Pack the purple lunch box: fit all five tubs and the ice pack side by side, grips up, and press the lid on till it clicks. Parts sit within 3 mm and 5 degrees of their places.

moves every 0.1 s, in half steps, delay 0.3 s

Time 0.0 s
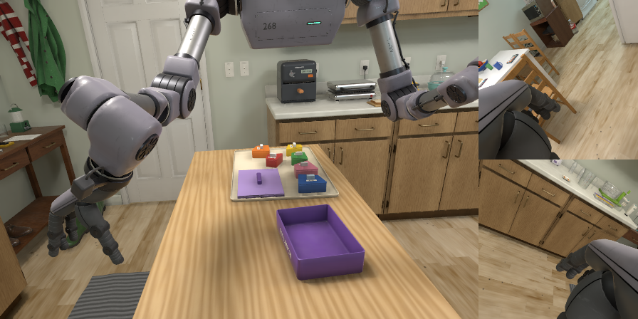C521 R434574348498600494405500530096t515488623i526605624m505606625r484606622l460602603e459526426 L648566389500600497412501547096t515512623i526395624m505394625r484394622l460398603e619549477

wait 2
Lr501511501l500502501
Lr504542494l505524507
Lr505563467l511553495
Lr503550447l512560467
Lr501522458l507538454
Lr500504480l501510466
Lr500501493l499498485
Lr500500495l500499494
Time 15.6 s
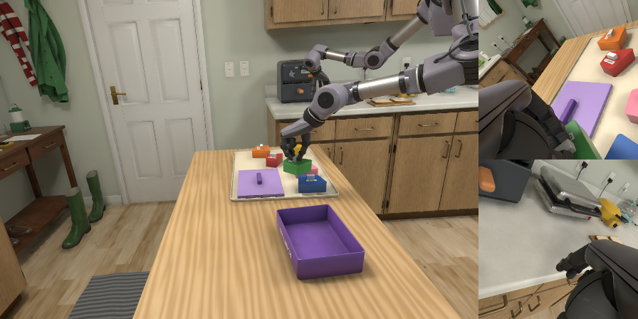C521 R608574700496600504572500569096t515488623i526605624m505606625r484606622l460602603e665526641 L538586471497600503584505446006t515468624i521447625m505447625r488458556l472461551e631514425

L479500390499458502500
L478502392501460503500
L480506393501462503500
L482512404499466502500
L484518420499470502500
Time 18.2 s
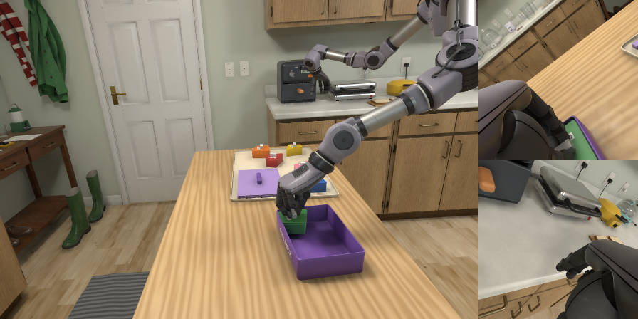C521 R608574700496600504572500569096t515488623i526605624m505606625r484606622l460602603e665526641 L527603418495600500600505506006t516468624i521447625m505447625r488457556l472460551e627521432

L500500500
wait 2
Lt501488496i499506497m500505497
Lt500499500i500501500m500501500
L500498500t500501500i500499500m500499500
hold
Lt500500499i500499500m500499500
L498498499t500501500i500499500m500499500
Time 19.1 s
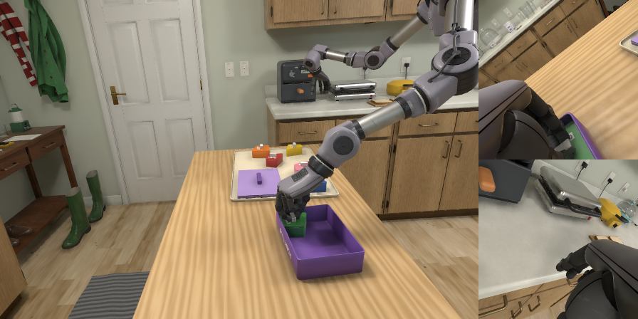C521 R608574700496600504572500569096t515488623i526605624m505606625r484606622l460602603e665526641 L527605418495600499600505506008t516469624i521446625m505446625r488457556l472460551e626523434

L498484499t500504500i500495500m500495500
L500466500t500508500i501489500m500488500r500502504l500501504
L501458506499498502500t500510500i501486500m500486500r500501505
L503460514497496505500i501489500m500489500r500501505l500501505
L502470523496494509500t499502500m500494500r500501505l500501504
L502482530495494511500t499499500r500501505l500501504
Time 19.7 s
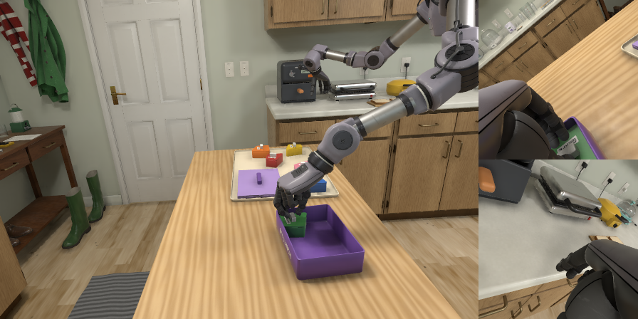C521 R608574700496600504572500569096t515488623i526605624m505606625r484606622l460602603e665526641 L527601418494600499600506506020t516474624i522440625m505440625r488458557l472460552e627520431

L503490535494492513500t500497500
L502492537496492514500
L503494543495490516500
L502494552496488517500
L503496572498484521500
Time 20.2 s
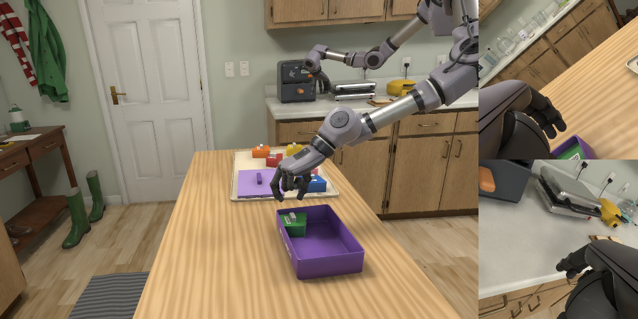C521 R608574700496600504572500569096t515488623i526605624m505606625r484606622l460602603e665526641 L527594425486599494598514512036t515479624i523429625m505429625r489460565l473462559e633517427

L502496583502480523500
L504498596507478519500
L502498602512478515500
L499498603515478510500
L499498600516478505500
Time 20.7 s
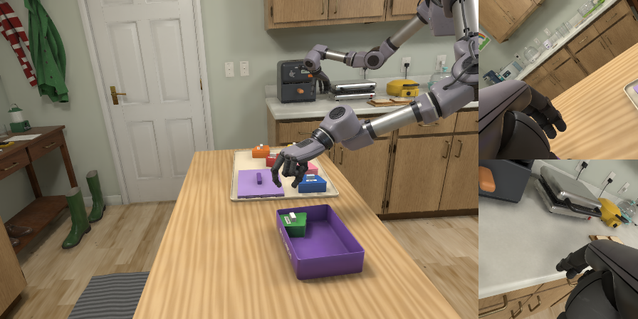C521 R608574700496600504572500569096t515488623i526605624m505606625r484606622l460602603e665526641 L527592441471595488592531524034t515478624i523429625m505428625r489459566l473462559e639528435

L498498604517478504500
L501498604516478501500
L500498601516478501500
L499498603518478502500
L499498603517478499500
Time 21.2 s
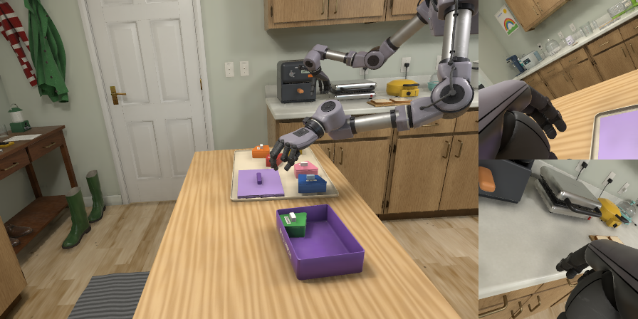C521 R608574700496600504572500569096t515488623i526605624m505606625r484606622l460602603e665526641 L527591470464593494581534548034t515478624i523429625m505428625r489459566l473462559e641545459

L499498600517478497500
L499498603516478494500
L499500603514478490500
L496502603509476482500
L495502602504476476500
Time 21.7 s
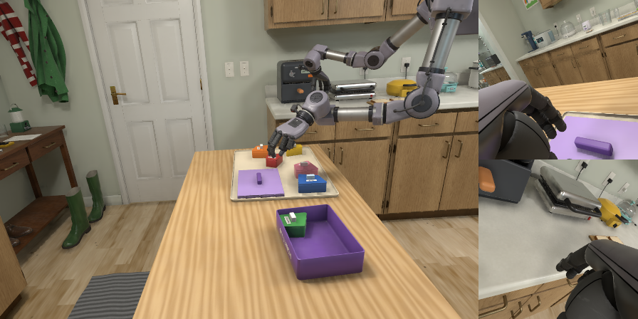C521 R608574700496600504572500569096t515488623i526605624m505606625r484606622l460602603e665526641 L526590498465594501568525569034t515478624i523429625m505428625r489459566l473462559e638552489

L494506597497476472500
L495510588494478470500
L495514566490484475500
L497518541492490483500
L500520522496494488500
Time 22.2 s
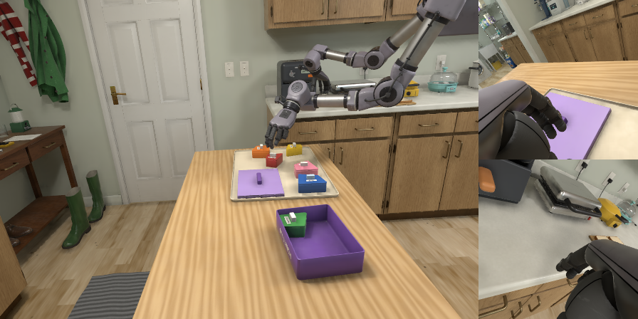C521 R608574700496600504572500569096t515488623i526605624m505606625r484606622l460602603e665526641 L526591524478598502555511583034t515478624i523429625m505428625r489459566l473462559e625545518

L502518508
L502512501
hold
hold
hold
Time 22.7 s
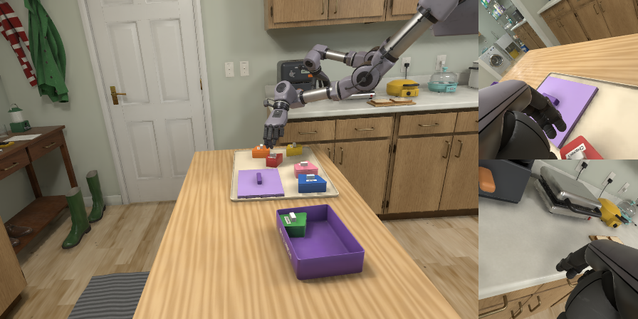C521 R608574700496600504572500569096t515488623i526605624m505606625r484606622l460602603e665526641 L526596537497600494546507589034t515478624i523429625m505428625r489459566l473462559e612534529

L498512499t500498501i500504500m500504500
L498526499t500496501i500505500m500505500
L499532497t500496500i500505500m500505500
L501530498t500494500i500505500m500505500
L501526498t500494500i500505500m500505500
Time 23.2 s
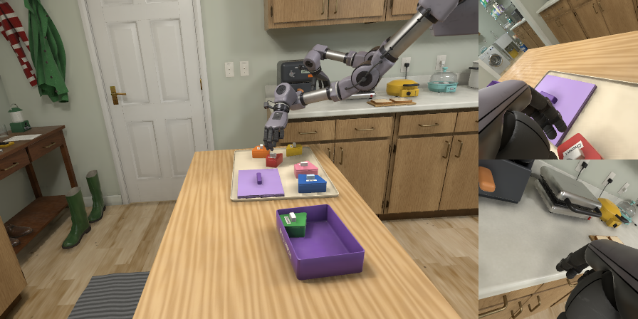C521 R608574700496600504572500569096t515488623i526605624m505606625r484606622l460602603e665526641 L526598537497600494546507589032t515477624i522431625m505430625r489459566l473462559e612534529

L500518500i499505500m500505500
L500510500t500495500i499505500m500506500
Lt500495500i499506500m500506500
L501502498498500499500t500494500i499506500m500506500
Lt500494500i499506500m500506500
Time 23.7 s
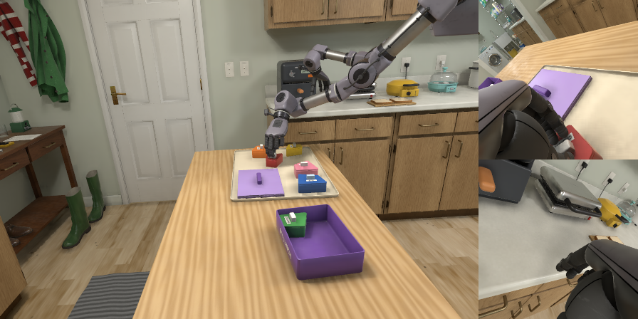C521 R608574700496600504572500569096t515488623i526605624m505606625r484606622l460602603e665526641 L526605537497600494546507589016t515470625i522439626m505438626r489459566l473462559e609532529

Lt500494498i500503499m500503498
L503504499t502484494i499507497m500507496r500500498l500500498
Lt503475490i499511495m500510494r500500497
Lt503473489i499513495m500512494l500500497
Li499514494m500513493r500500497
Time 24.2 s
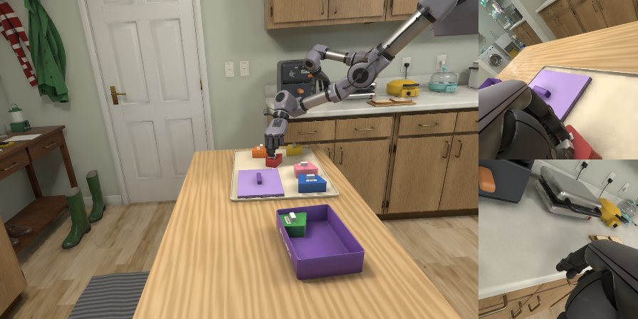C521 R608574700496600504572500569096t515488623i526605624m505606625r484606622l460602603e665526641 L526605537497600494546507589008t515467625i521443626m505443626r489459566l473462559e609531530

Lr500500497l500500498
L501498498l500500498
L501484498r500500497l500500498
L498462499
L496434492500502500500r500499497l500499498
L490418479500506500500
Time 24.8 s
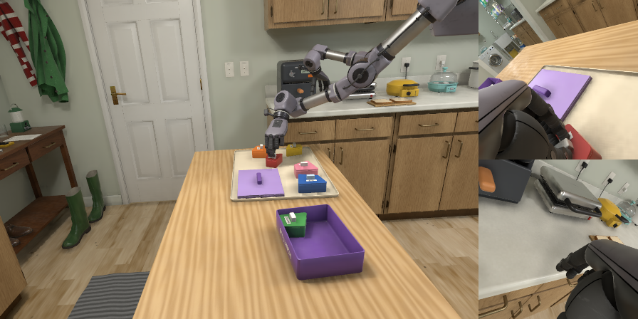C521 R608574700496600504572500569096t515488623i526605624m505606625r484606622l460602603e665526641 L526605537497600494546507589006t515465624i521444625m505444625r489459560l473462555e609531530

L479436445500512500500
L468466414498520499500r500499499l500499498
L464484395498524499500
L466490396501524498500
L470492396500522500500
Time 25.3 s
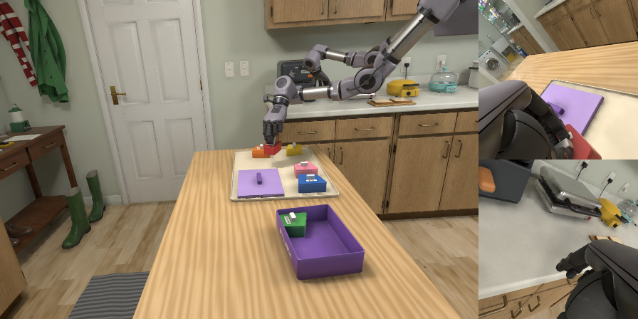C521 R608574700496600504572500569096t515488623i526605624m505606625r484606622l460602603e665526641 L523589531496600494550507586006t515465624i521444625m505444625r488458557l473461553e614537524

L474494394500522500500
L479496395500524500500
L482496392500524500500
L487496393500522500500
L490496392500520500500
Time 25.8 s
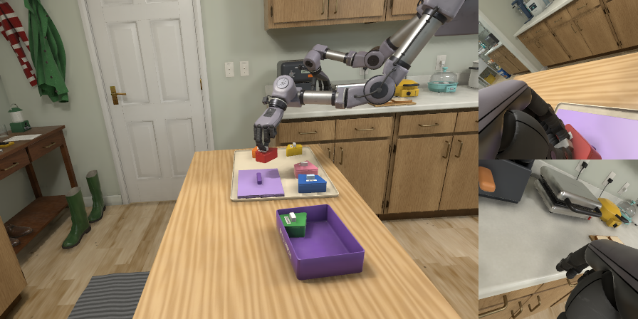C521 R608574700496600504572500569096t515488623i526605624m505606625r484606622l460602603e665526641 L516586505496600495567506574006t515465624i521444625m505444625r488458556l472460551e613543501

L494496390500520500500
L499496394502522501500
L504496392502522501500
L508496390500520500500
L513496393500518500500
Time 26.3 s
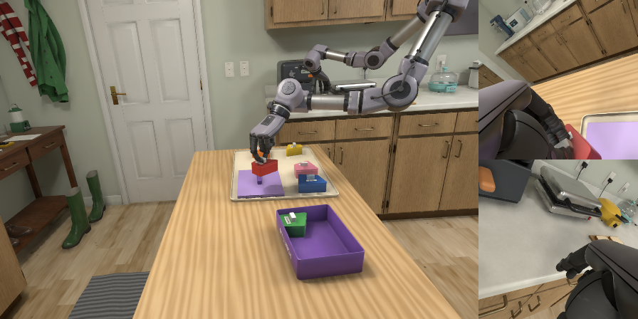C521 R608574700496600504572500569096t515488623i526605624m505606625r484606622l460602603e665526641 L512585472496600496582506557006t515465624i521444625m505444625r488458556l472460551e615541472

L517496391500518500500
L521498392502518501500
L525498394502518501500
L529498395499518502500
L532498397499516502500
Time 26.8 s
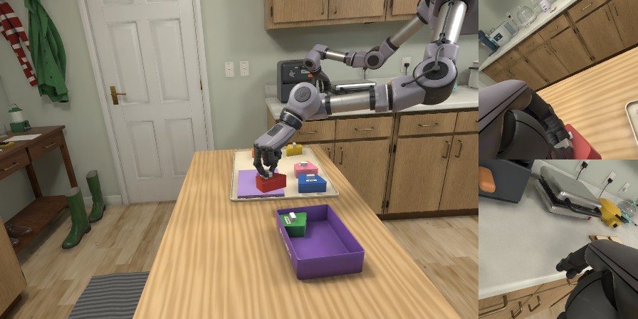C521 R608574700496600504572500569096t515488623i526605624m505606625r484606622l460602603e665526641 L515585442495600497592505539006t515465624i521444625m505444625r488458556l472460551e621528443

L538500396502516501500
L539500401502516501500
L538500410500514500500
L537504419500512500500
L530506436500508500500
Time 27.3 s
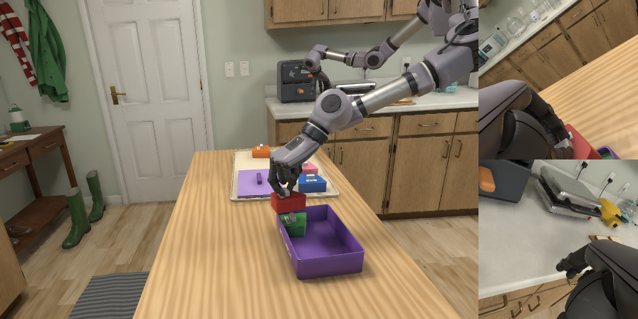C521 R608574700496600504572500569096t515488623i526605624m505606625r484606622l460602603e665526641 L524585413494600498597506523006t515465624i521444625m505444625r488458556l472460551e626506422

L524510453500506500500
L517512468500504500500
L512512479t504473489m500512494r500499499
L506512487
L502510494500502500500
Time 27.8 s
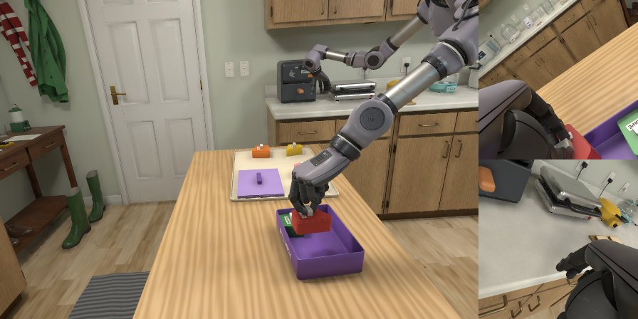C521 R608574700496600504572500569096t515488623i526605624m505606625r484606622l460602603e665526641 L533586393493600499599507513006t515465624i521444625m505444625r488458556l472460551e626495418

L501506498
L500502500498500499500
L500500500
hold
B500501500
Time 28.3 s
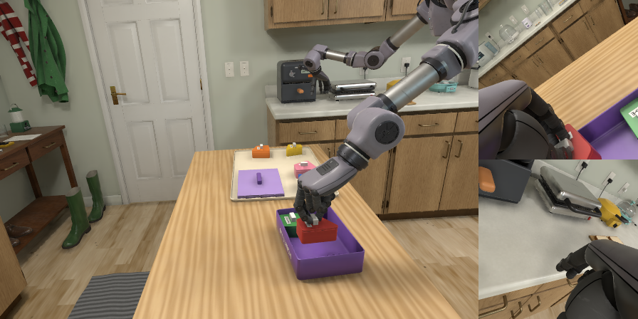C521 R608574700496600504572500569096t515488623i526605624m505606625r484606622l460602603e665526641 L535589390492600499599508511006t515465624i521444625m505444625r488457555l472460551e625498419

B500508500
B499517500
B499521500
B499514500
hold
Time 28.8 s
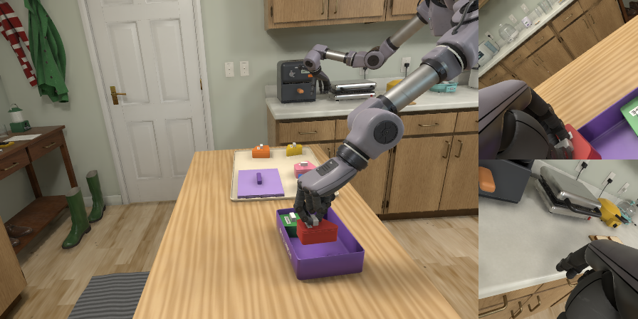C521 R608574699496600504572500569096t515488623i526605624m505606625r484606622l460602603e665526640 L534589389493600499599507512006t515465624i521444625m505444625r488457555l472460551e625498418

hold
hold
hold
hold
hold
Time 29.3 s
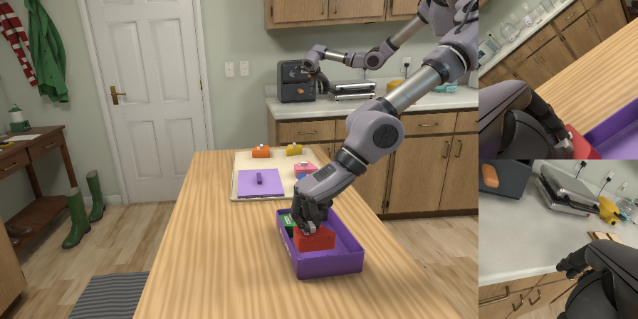C521 R606574694496600504572500569096t515488623i526605624m505606625r484606622l460602603e662526634 L532589384493600499599507512006t515465624i521444625m505444625r488457555l472460551e622498412

L501506498501502498500
L503514499505504496500
L501522503
L499526502
L500532500
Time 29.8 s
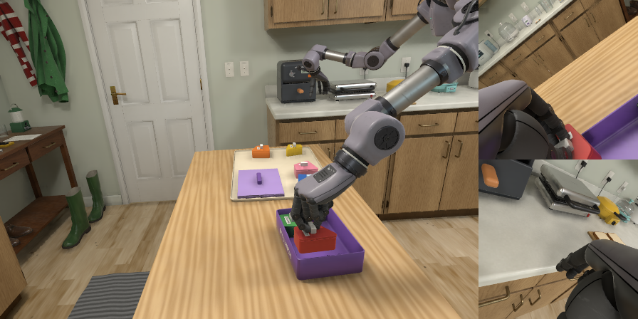C521 R606574694496600504572500569096t515488623i526605624m505606625r484606622l460602603e662526634 L532590383494600500599506511006t515465624i521444625m505444625r488457555l472460551e622499413

L501534498
L499532497
L496528495
L496524495
L498522496
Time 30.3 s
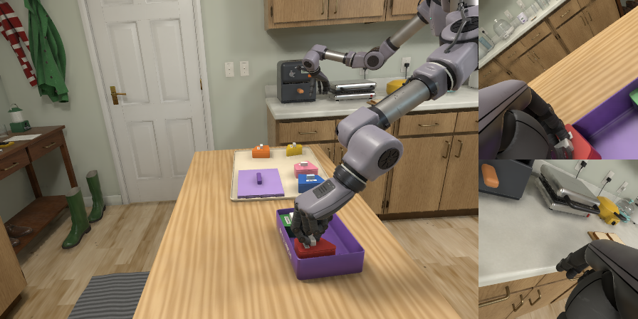C521 R606574694496600504572500569096t515488623i526605624m505606625r484606622l460602603e662526634 L532598384495600501599505510006t515465624i521444625m505444625r488457555l472460551e619508419

L499518497
L498514499
L500508500
hold
hold
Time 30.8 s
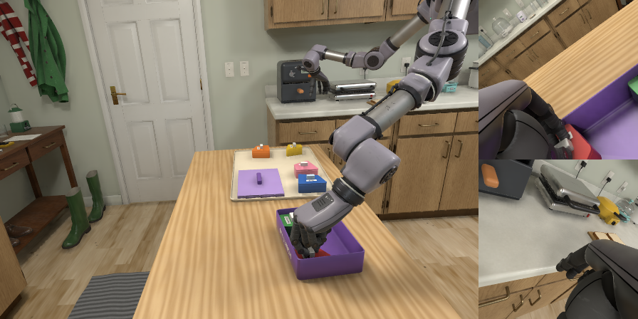C521 R606574694496600504572500569096t515488623i526605624m505606625r484606622l460602603e662526634 L532604383495600501599505510006t515465624i521444625m505444625r488457555l472460551e611514427

hold
Lt504480493i499511496m500509496
L500498500t501493498i500504499m500503499
Lt500501500i500499500m500499500
hold
Li500499500m500499500
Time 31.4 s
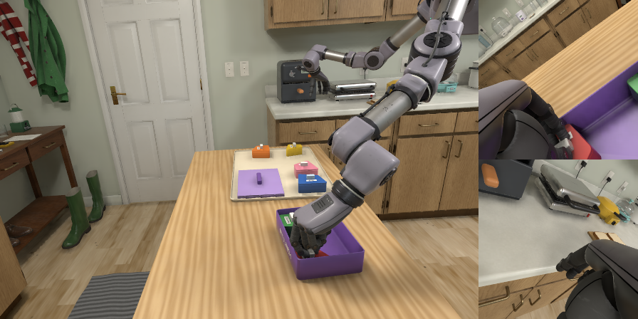C521 R605574694496600504572500569096t515488623i526605624m505606625r484606622l460602603e662526634 L531605383495600501599505510007t515465625i521444626m505444625r488457555l472460551e608514429

L499496497t500500499m500499500
L499482497t500502500i500497500m500497500
L498466499t500506499i501493499m500493499r500501503l500501502
L501462506497500501500t500509500i501490500m500491500r500501505l500501504
L498466513496500499500t500510500i501489500m500489500r500501505l500501504
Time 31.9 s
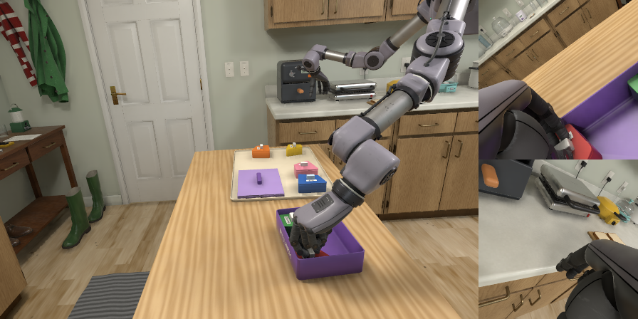C521 R605574694496600504572500569096t515488623i526605624m505606625r484606622l460602603e662526634 L531604383495600501599505510011t515468624i521442626m505442626r488457555l472460551e609514428

L497476519496500499500t500506500m500493500r500501505l500501505
L495486523494500501500t500502500r500501505l500501504
L495490526493500500500r500501504l500501504
L495492530492500502500r500501503
L492494531491500503500
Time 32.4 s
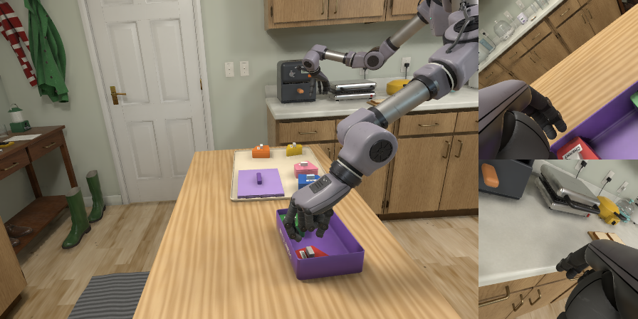C521 R606574694496600504572500569096t515488623i526605624m505606625r484606622l460602603e662526634 L531596385495600498599505510034t515478624i523429626m505429625r488458561l473462556e621508418

L492496533492500502500
L492496538491500503500
L490494544488500504500
L490496556485500504500
L486496568484502506500
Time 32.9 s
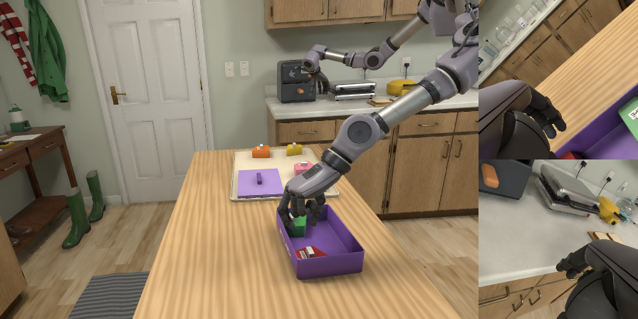C521 R606574694496600504572500569096t515488623i526605624m505606625r484606622l460602603e662526634 L529593394494599488599507509035t515478624i523428625m505429625r489460566l473463559e626508416

L485496584484502509500
L481496598483502511500
L481498605486502510500
L481498608491504511500
L484498604496504509500
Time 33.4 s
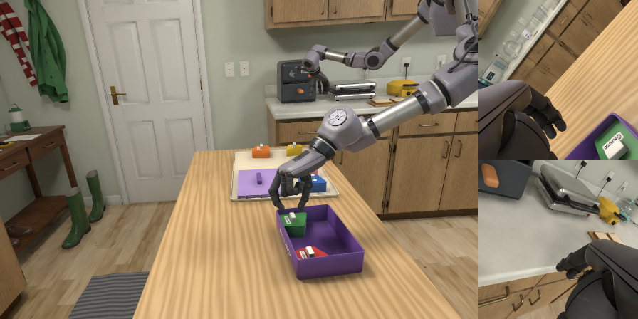C521 R605574693496600504572500569096t515488623i526605624m505606625r484606622l460602603e662526634 L525592412488596474599514507035t515478624i523428625m505429625r489460566l473463559e630516420

L485498605499502509500
L485498603500504507500
L485500605504504505500
L488500605506504506500
L490498602506504506500
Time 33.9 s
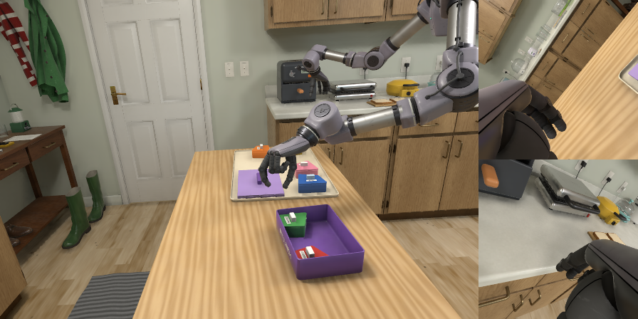C521 R605574694496600504572500569096t515488623i526605624m505606625r484606622l460602603e662526634 L520591441479593469597523504035t515478624i523428625m505429625r489460566l473463559e631533436

L491498604507502504500
L491498604507502504500
L493500605506504506500
L495500602506504506500
L496500603507504504500
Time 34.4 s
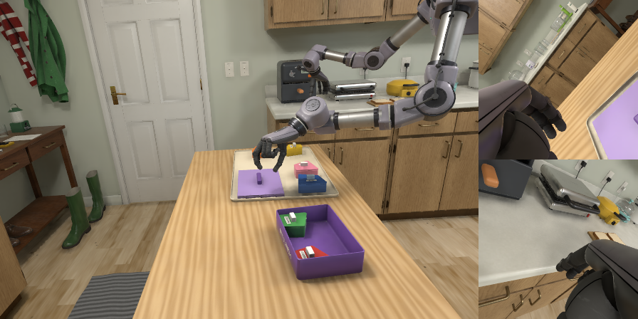C521 R605574694496600504572500569096t515488623i526605624m505606625r484606622l460602603e662526634 L516590470474593474596528502035t515478624i523428625m505429625r489460566l473463559e630545457

L496498603507504504500
L498500602507504504500
L498500604508504503500
L500500605509502501500
L501498604508502498500
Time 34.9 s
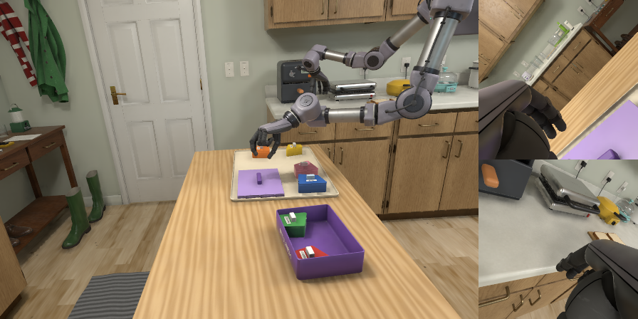C521 R606574694496600504572500569096t515488623i526605624m505606625r484606622l460602603e662526634 L514590499468593480595532500035t515478624i523428625m505429625r489460566l473463559e630551481

L502500602509504497500
L502500602512504493500
L503502605512504489500
L503502605511504483500
L505504601510502481500
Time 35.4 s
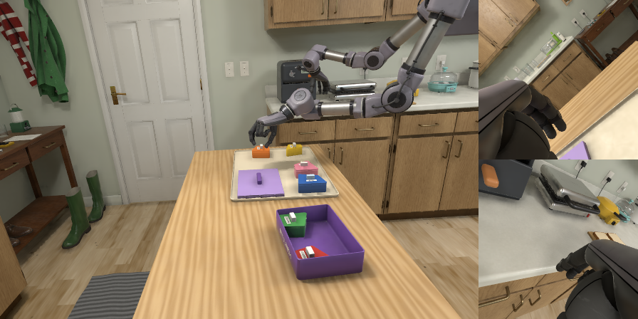C521 R605574694496600504572500569096t515488623i526605624m505606625r484606622l460602603e662526634 L514590528469594488595531500035t515478624i523428625m505429625r489460566l473463559e628549502

L504506599509502479500
L504514589507502478500
L503520572505502482500
L503522545503502488500
L503518521502500494500
